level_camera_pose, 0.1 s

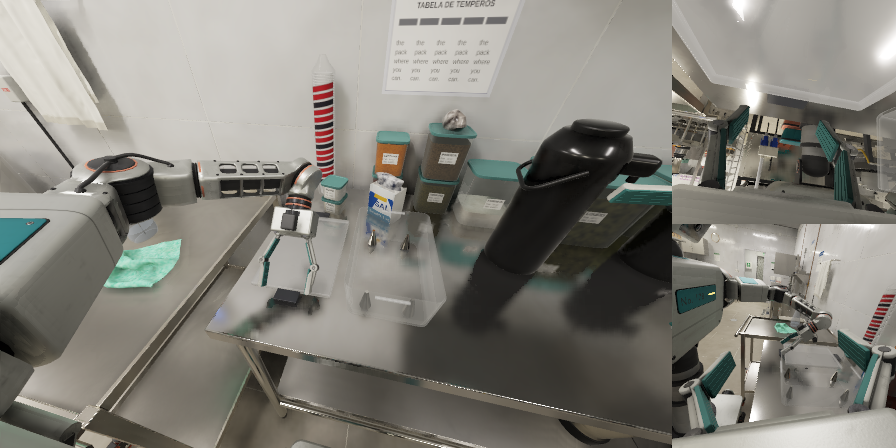R 330 170 172, -96 7 26, 23 -34 91, 144. L -119 438 327, -14 69 -71, 98 -1 -21, 101. Camera 486, 0 62 79, 100 0 0
R583542293404507526523466591144 L470609332486569429598499479101

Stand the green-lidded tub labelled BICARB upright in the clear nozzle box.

L472602338489582444597497477101
